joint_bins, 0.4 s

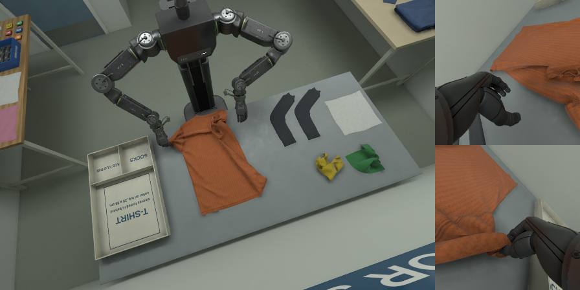R joints 73 71 -118 112 16 -38 86, 445 -323 42, 0 0 -100, 100 0 0, 0, tips 12 32 106, 18 44 106, 3 42 107, -11 38 102, -23 40 92. L joints 80 52 -108 125 30 -62 82, 460 146 133, 0 0 -100, -98 17 0, 45, tips 13 -11 104, 18 -68 105, 3 -68 105, -11 -68 102, -24 -70 92. Torso joints 793. Base. Camera 993 -82 1187, -35 5 -93, 30 95 -7

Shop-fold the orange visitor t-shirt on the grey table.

128 128 128 128 128 128 128 0 128 128 128 128 128 128 128 128 128 128 128 128 128 128 128 128 126 127 127 129 133 122 142 128 128 128 128 128 128 128 128 128 128 128 128 128 128 128 128 128 128 128
